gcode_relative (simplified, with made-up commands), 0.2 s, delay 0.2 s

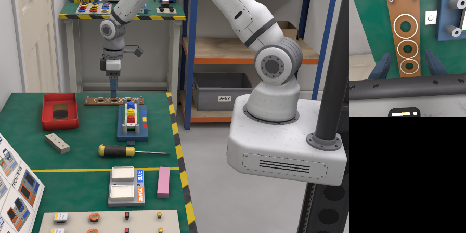R 595 -165 48, 1 0 -100, -27 96 0, 65. Base. Camera 135 1241 691, 15 -88 -45, -98 -19 4

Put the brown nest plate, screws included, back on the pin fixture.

G91 G1 X0.2 Y-0.1 Z-9.9
